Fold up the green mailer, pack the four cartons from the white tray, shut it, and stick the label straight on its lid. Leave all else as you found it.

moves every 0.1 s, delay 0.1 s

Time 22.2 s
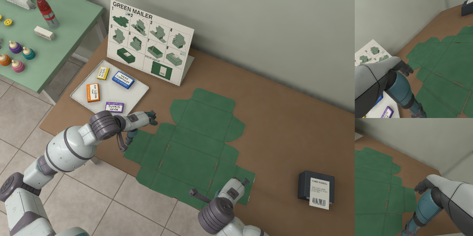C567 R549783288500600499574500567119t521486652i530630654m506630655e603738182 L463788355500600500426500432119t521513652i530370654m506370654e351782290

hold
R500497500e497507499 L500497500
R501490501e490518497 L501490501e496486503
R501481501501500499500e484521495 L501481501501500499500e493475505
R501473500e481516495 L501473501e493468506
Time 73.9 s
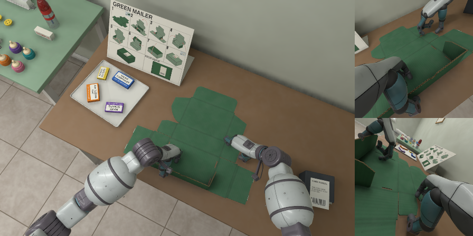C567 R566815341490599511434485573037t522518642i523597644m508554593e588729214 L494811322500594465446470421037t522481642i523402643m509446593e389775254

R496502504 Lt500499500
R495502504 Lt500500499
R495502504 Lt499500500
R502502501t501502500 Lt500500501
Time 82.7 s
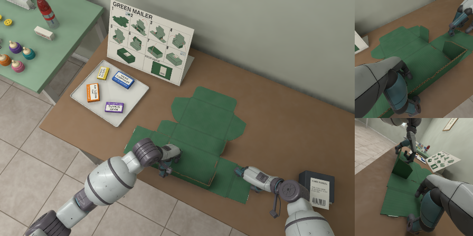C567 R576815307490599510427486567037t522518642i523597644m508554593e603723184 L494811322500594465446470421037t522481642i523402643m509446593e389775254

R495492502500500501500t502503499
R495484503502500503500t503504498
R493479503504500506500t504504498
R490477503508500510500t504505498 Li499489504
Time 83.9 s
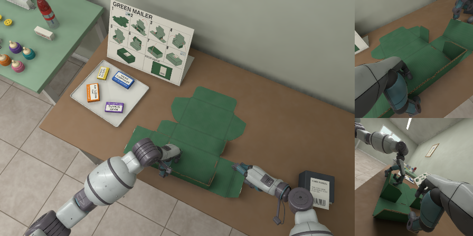C567 R568796309466589530434455560033t525523640i523597644m508554593e604726174 L494811323501594465446471421037t523482642i523403644m509446593e389775254

R522523495487500486500t498497502 L499514496i499488503
R517535496488500487500t497497501e503489517 Lt499499499
R512538499489500489500
R506535501492500492500
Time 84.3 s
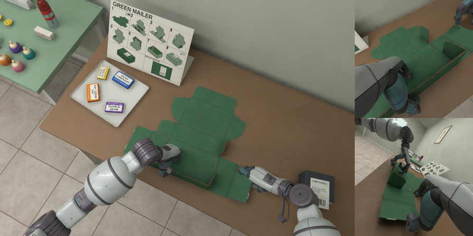C567 R577805306483597515428477566036t524519642i523597644m508554593e605721180 L494811322500594465446470421037t522481642i523403644m509446593e389775254

R501530503495500495500 Li500488502
R499520501
hold
R497503502 Lt500500501
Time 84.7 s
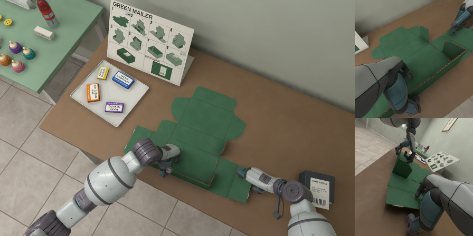C567 R578815306489599509427486567037t523518642i523597644m508554593e603723183 L494811322500594465446470421036t522481642i523403643m509446593e389775254

R494503504
R492503505 L500515496
R493502504
R495496503
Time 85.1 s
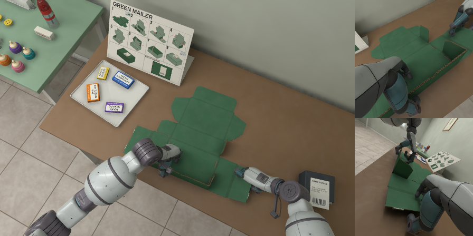C567 R575815307489599509427486567037t523518642i523597644m508554593e603724184 L494811322500593465446470421037t522482642i523402643m509446593e389775254

R498488502501500501500 Li499488503
R498479502503500503500e506492492
R496475502505500506500e505494488 Lt500499499
R494471503508500509500e503499486
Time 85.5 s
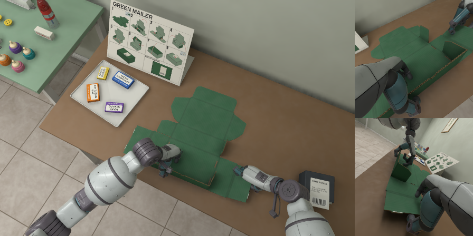C567 R574809307487598512427482566037t523518642i523597644m508554593e605721181 L494811322500593465446470421037t522482642i523402643m509446593e389775254

R493469503509500511500e501503483
R490470503510500512500e500506484 Lt500499500
R487471505510500512500
R486471506511500513500t500501500
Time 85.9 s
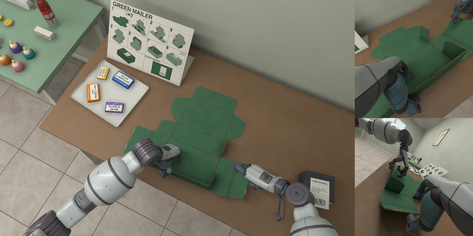C567 R569796308473593524431464563038t523518642i523597644m508554593e605723175 L494811322500594465446470421037t523481642i523402643m509446593e389775254

R484471507512500513500
R480473508512500513500
R474476510511500513500e490519495 Li499488504
R468481514507500509500e493513503
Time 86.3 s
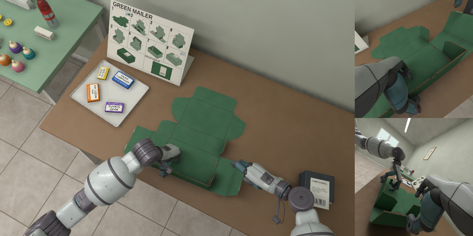C567 R561783311459583538439444556037t523518642i523597644m508554593e602729171 L494811322500594465446470421037t523481642i523402643m509446593e388775254

R464486517e496505510
R461491519498500498500t500501500
R461496520494500494500 Lt499500500
R460501520492500492500
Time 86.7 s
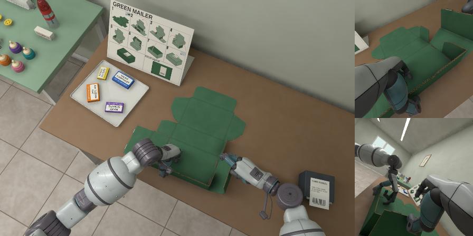C567 R547777317456581540440441554037t522519642i523597644m508554593e602728177 L494811322500594465446471421036t523481642i523403644m509446593e389775254

R461505520491500491500e505478537
R466510518491500491500t500501500e504477537
R473511515492500492500
R490505507t501500500 Lt500500501
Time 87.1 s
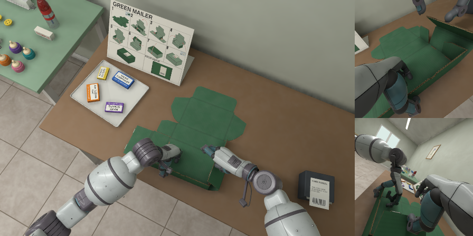C567 R532780324467590529434456561036t522520642i523597644m508554593e603720192 L494811322500594465446471421037t522481642i523403644m509446593e389775254

R506497500
R512496497501500500500t501499500 Li499487503
L499514495t500499500
Rt500498500
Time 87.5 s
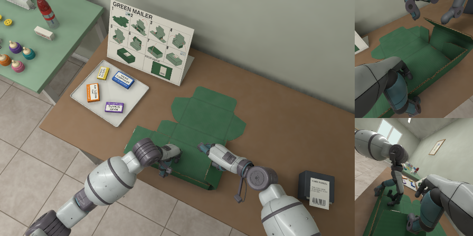C567 R533779323469591528433459561036t523520642i523597644m508554593e604718191 L494811322500594465446471421038t522482643i523403644m509446593e389775254

hold
hold
hold
R519496493502500503500
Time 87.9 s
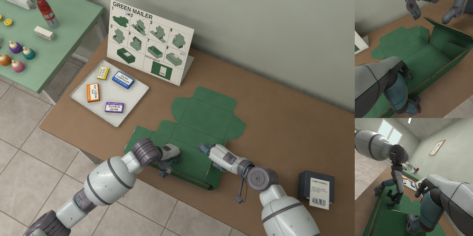C567 R533779324469591528433459561037t523518642i523597644m508554593e604718191 L494811322500594465446471421037t522482642i522402644m509446593e388775254

R537492485504500505500 Lt499499499
R551493479505500506500e506505462
R550499479504500505500e504503467
R549508481501500502500e504500474 Li500488502
